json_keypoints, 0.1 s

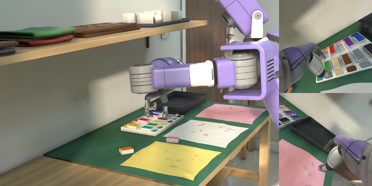R 434 -372 87, 0 0 -100, 100 5 0, 61, tips 15 9 125, 24 85 125, 6 85 125, -10 40 66. L 499 49 61, 1 0 -100, -97 -23 0, 34, tips 15 -14 124, 15 -80 125, 6 -44 71, -10 -41 63. Base. Camera -378 1435 544, 55 -80 -23, -83 -56 -3
{"right": {"points": [433.8, -372.4, 206.8, 393.1, -374.4, 86.9, 473.9, -370.5, 86.7], "thumb": [15.1, 9.0, 124.6], "index": [23.6, 84.8, 125.0], "middle": [6.5, 85.0, 125.1], "ring": [-9.8, 40.0, 66.1]}, "left": {"points": [498.6, 49.6, 181.3, 473.2, 42.8, 61.2, 525.3, 55.2, 61.4], "thumb": [15.1, -13.5, 124.0], "index": [14.7, -79.8, 125.1], "middle": [6.4, -44.4, 70.8], "ring": [-9.8, -41.1, 62.5]}, "base": [0.0, 0.0, 0.000]}

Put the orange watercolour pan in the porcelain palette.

{"right": {"points": [433.9, -372.4, 207.3, 393.1, -374.4, 87.4, 474.3, -370.6, 87.2], "thumb": [15.3, 8.3, 124.6], "index": [23.6, 85.0, 125.0], "middle": [6.4, 84.7, 125.2], "ring": [-9.9, 40.1, 65.4]}, "left": {"points": [491.8, 95.8, 183.3, 466.2, 86.3, 63.3, 517.2, 105.2, 63.3], "thumb": [15.2, -13.1, 124.0], "middle": [6.4, -43.7, 73.8], "ring": [-9.8, -40.8, 64.7]}, "base": [0.1, 0.0, 0.000]}
